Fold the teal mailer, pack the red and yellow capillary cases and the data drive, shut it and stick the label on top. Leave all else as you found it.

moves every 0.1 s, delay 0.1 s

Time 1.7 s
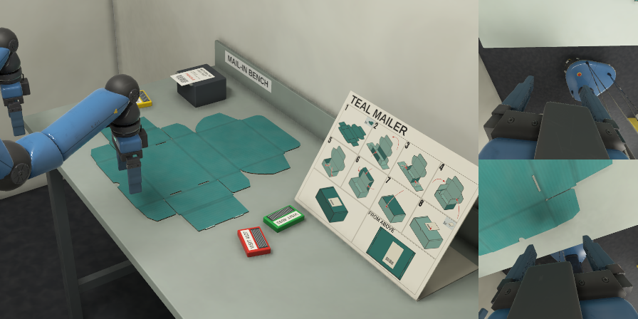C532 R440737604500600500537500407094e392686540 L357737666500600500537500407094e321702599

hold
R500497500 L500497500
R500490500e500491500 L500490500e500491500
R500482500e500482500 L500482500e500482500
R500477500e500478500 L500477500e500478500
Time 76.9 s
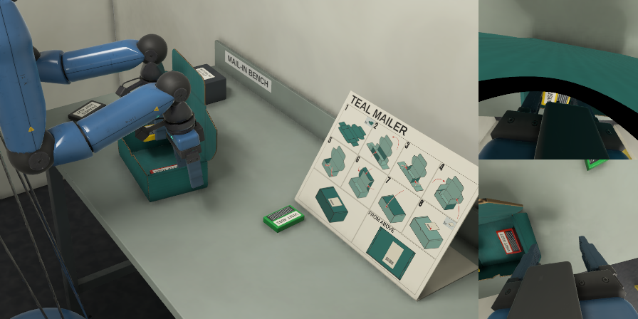C532 R476732601513599506540500409080e400689558 L450738657500600500541500409054e371686654

L500539500
L500535500
L500525500
L500514500
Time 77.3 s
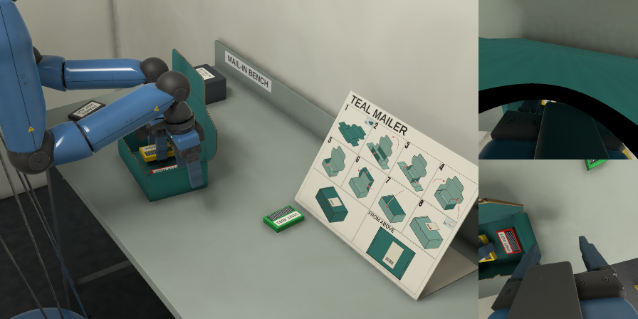C532 R476732601513599506540500409080e400689558 L450755657499600500541500409054e371686654

L500506500
hold
hold
L500500500500500500526
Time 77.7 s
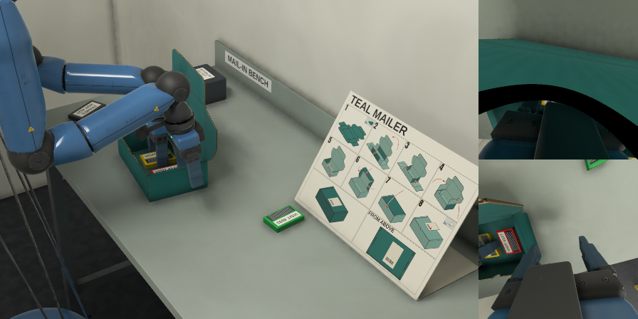C532 R475732601513599506540500409080e400689558 L450758657500600500541500409054e372686654

hold
hold
hold
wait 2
L499498500
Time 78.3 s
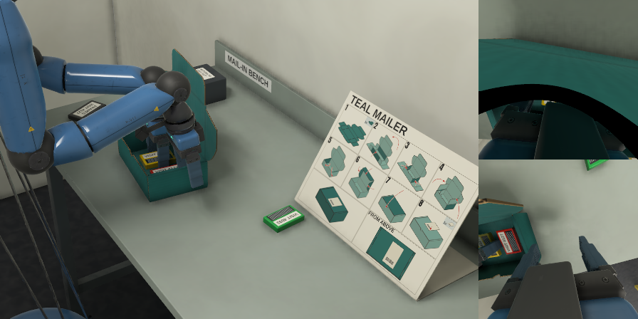C532 R476732601513599506540500409080e400689558 L450758657500600500541500409080e372686654

L499492500
L500483500
L501470500
L499459501
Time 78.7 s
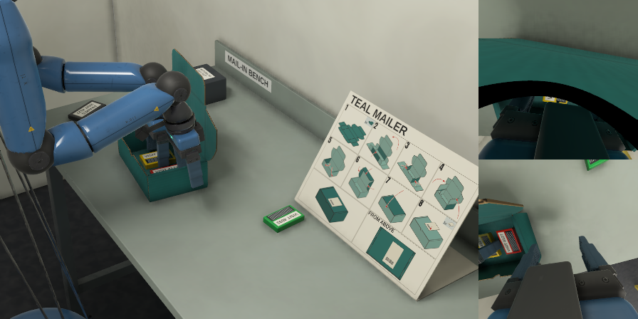C532 R476732601513599506540500409080e400689558 L450754657500600500541500409080e371686654

L493456507500498500500
L485460515500496500500
L476475526500493500500
L468491534500491501500
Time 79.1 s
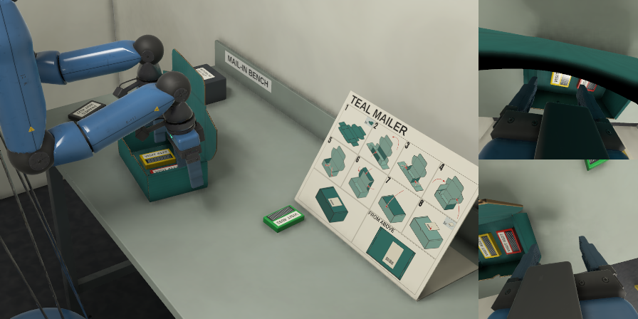C532 R476732601513599506540500409080e400689558 L446734661501600500545500411080e365687655

L464499538500489501500
L464501539500489500500
L465501539500489500500
L465501539501489501500
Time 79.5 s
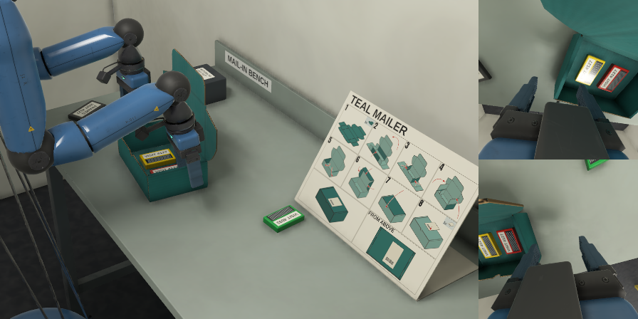C532 R475732601513599506540500409080e400689558 L433734676501600499557499418080e356688655

L465501538501489501500
L464501538501489500500
L464500539501489500500
L465500539501489501500
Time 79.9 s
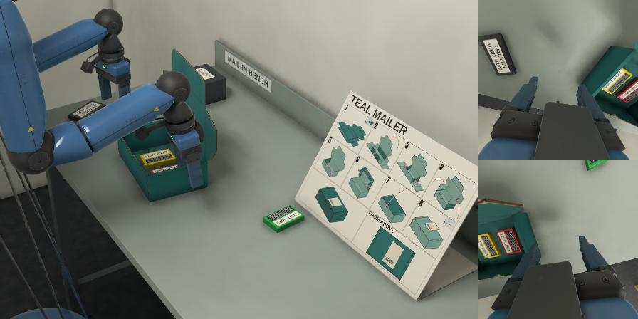C532 R476732601513599506540500409080e400689558 L417734693501600500570499428080e349689653

L464501539500489501500
L464501539500490500500
L466501537501490501500
L469501534501490501500
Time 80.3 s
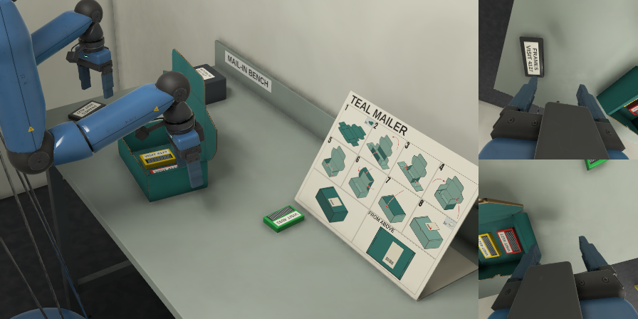C532 R475732601513599506540500409080e400689558 L400734712501600499581499442080e349689652

L476501526501492501500
L484500518501495501500
L492500510
hold
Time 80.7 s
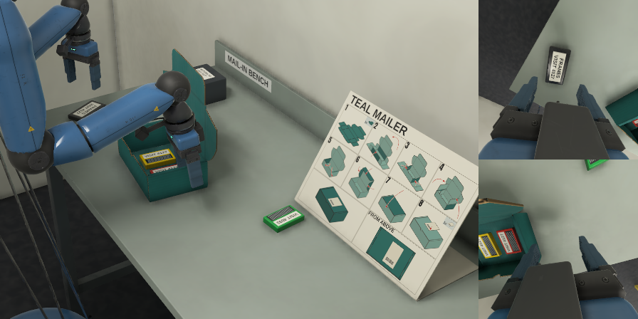C532 R475732601513599506540500409080e400689558 L391734722500600500587500450080e350689654

hold
hold
L500507500
L500516501
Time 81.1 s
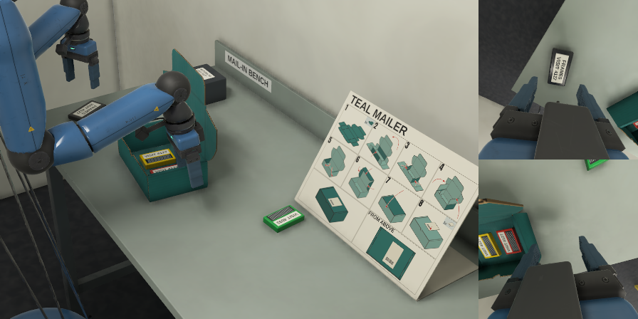C532 R476732601513599506540500409080e400689558 L391734722500600500587500450080e350689654

L500528501
L501538502
L501539501
L501533501
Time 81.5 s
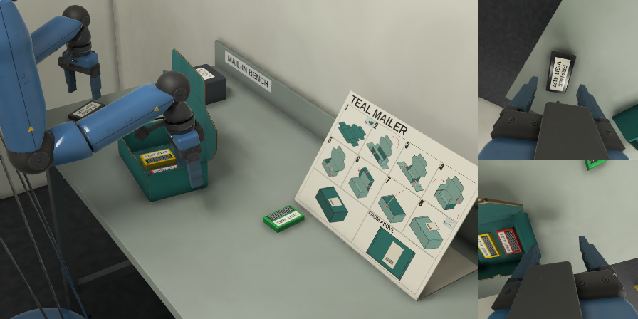C532 R475732601513599506540500409080e400689558 L391748722500600500587500451080e350689654

L500525501
L500517500
L500508500
hold
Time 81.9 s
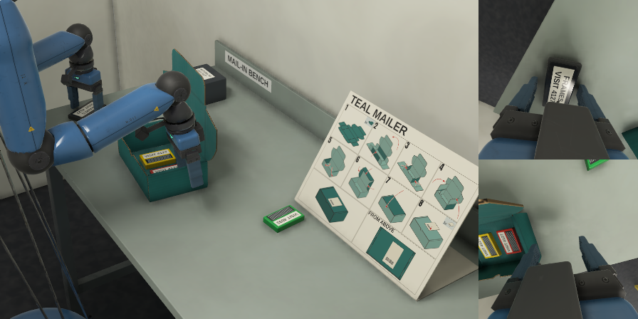C532 R476732601513599506540500409080e400689558 L392758723500600500587500451080e350689655

hold
hold
hold
L500500500500500500470
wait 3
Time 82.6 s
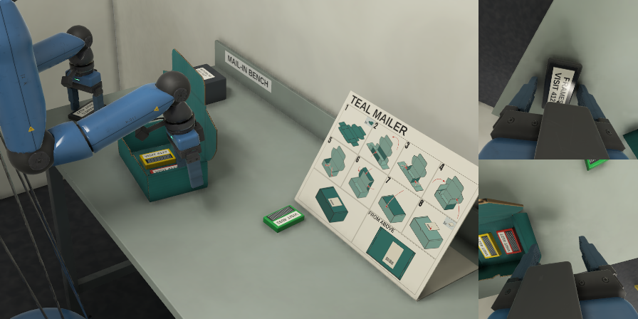C532 R475732601513599506540500409080e400689558 L392758723500600500587500451070e350689655

hold
hold
L500495499
L500488499
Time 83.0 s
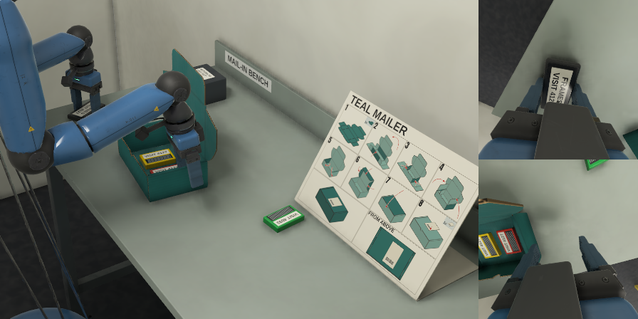C532 R475732601513599506540500409080e400689558 L392758723500600500587500451058e350689655

L500476500500500500490
L500462500
L503454496500501500500
L508454490499503500500
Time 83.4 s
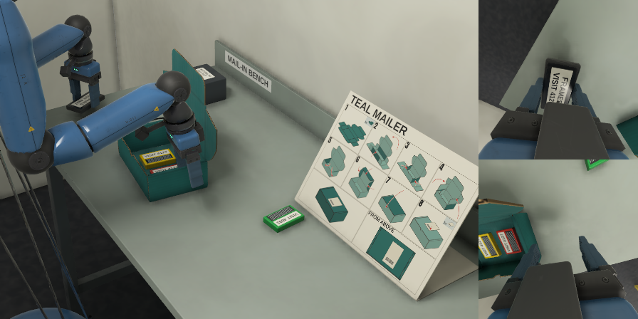C532 R476732601513599506540500409080e400689558 L392748723500600500587500451057e350689654

L517466480499506500500
L528483470500509500500
L534495463500510500500
L535499461499511500500
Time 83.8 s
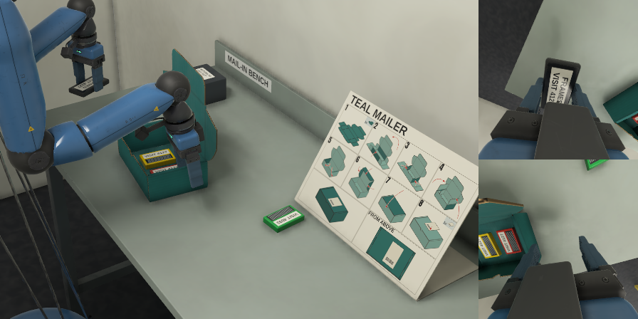C532 R475732601513599506540500409080e400689558 L399734714500600501582500443057e349689653

L535501460499511499500
L535501460499511499500
L535501461499511499500
L536501461500510500500
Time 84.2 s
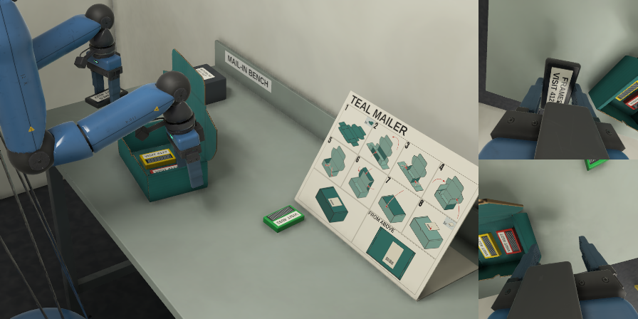C532 R476732601513599506540500409080e400689558 L414734697500600500572500431057e349689653

L536500461500510500500
L536500460499511499500
L536500461499511499500
L536501461499511500500
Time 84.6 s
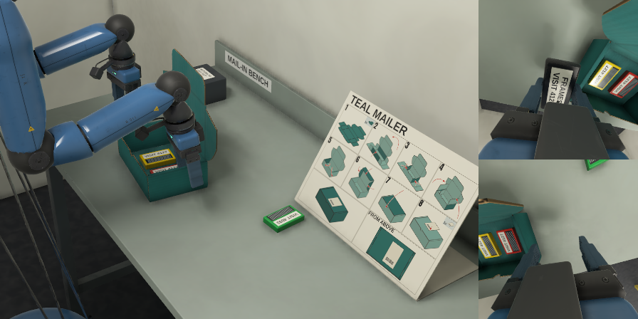C532 R476732601513599506540500409080e400689558 L431734678500600501558500419057e357688655

L535501461499511500500
L534500462500510499500
L528499468500508499500
L520500478499506500500
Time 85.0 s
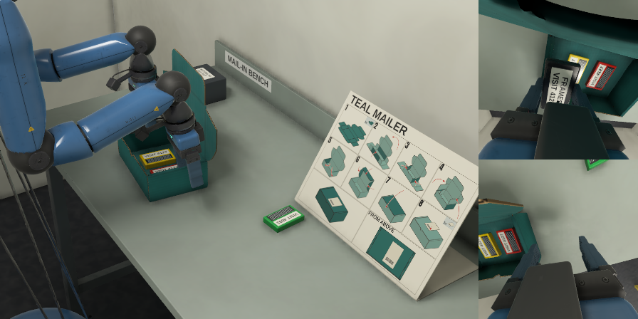C532 R476732601513599506540500409080e400689558 L445734663500600501547501412057e366687655

L511500488499504500500
L504499495
hold
hold
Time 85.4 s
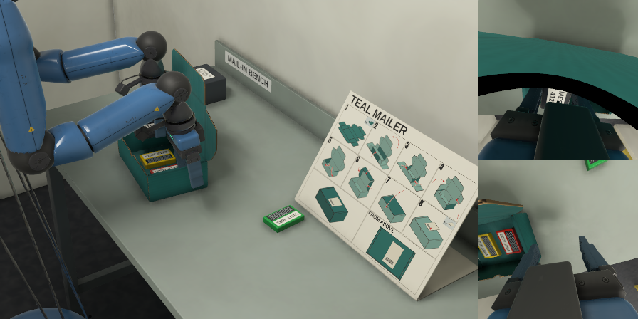C532 R476732601513599506540500409080e400689558 L450735657500600500541500409057e371686654

hold
L501505500
L501512500
L500521500
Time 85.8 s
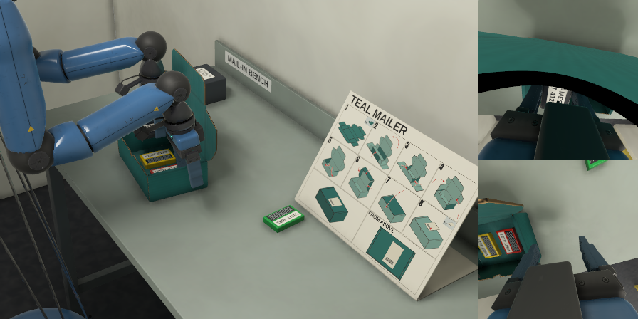C532 R475732601513599506540500409080e400689558 L450735657500600500541500409057e371686654

L499529500
L499532500
L500529500
L500520500
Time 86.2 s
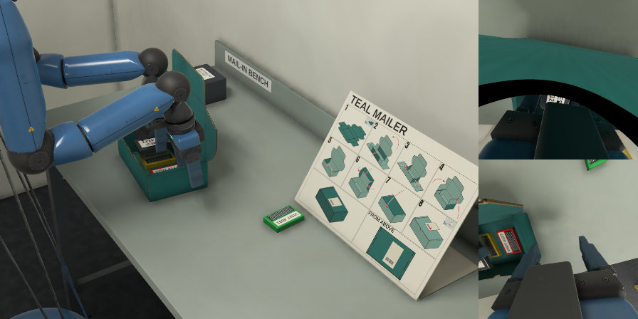C532 R476732601513599506540500409080e400689558 L450747657500600500541500409057e371686654

L500511500
L500505500
hold
hold
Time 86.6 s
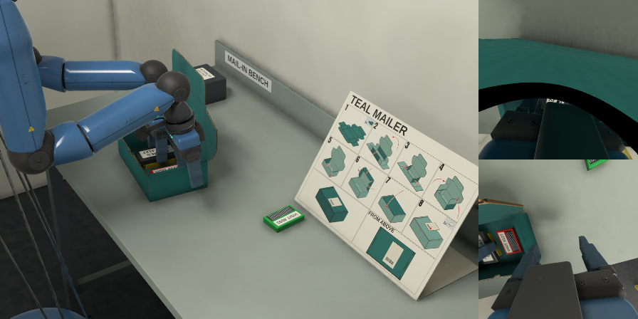C532 R476732601513599506540500409080e400689558 L450754657500600500541500409057e371686654

L499500500500500500523
hold
hold
hold
hold
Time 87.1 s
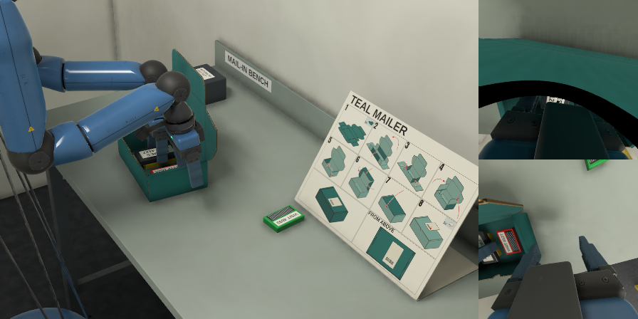C532 R476732601513599506540500409080e400689558 L450754657500600500541500409073e371686654

hold
L500499500
L500494500
L500488500
L500479500
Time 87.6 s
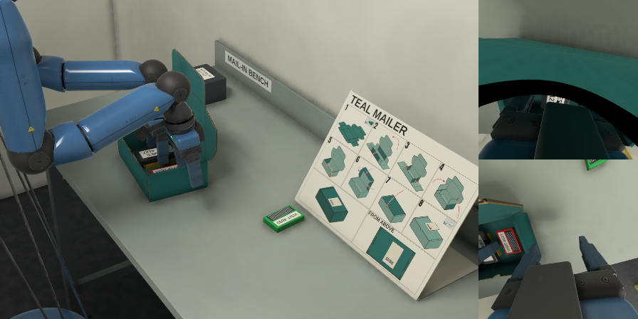C532 R476732601513599506540500409080e400689558 L450753657500600500541500409080e371686654

L500470499
L500466499
L500468500
L500476500
